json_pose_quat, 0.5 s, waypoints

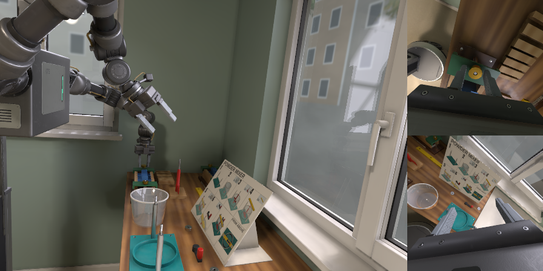R 511 -157 463, 69 16 -70, 65 -58 50, 90. L 442 538 114, 0 0 -100, 97 24 0, 39. Base. Camera 488 -1034 580, 18 97 -16, 98 -17 10
{"right": {"position": [0.511, -0.157, 0.463], "rotation": [0.103, 0.808, 0.447, 0.370], "gripper": 0.090}, "left": {"position": [0.442, 0.538, 0.114], "rotation": [0.001, 0.617, 0.787, 0.000], "gripper": 0.039}, "base": [0.000, 0.000, 0.000]}

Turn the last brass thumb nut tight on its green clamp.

{"left": {"position": [0.442, 0.538, 0.113], "rotation": [0.001, 0.135, 0.991, 0.000]}}
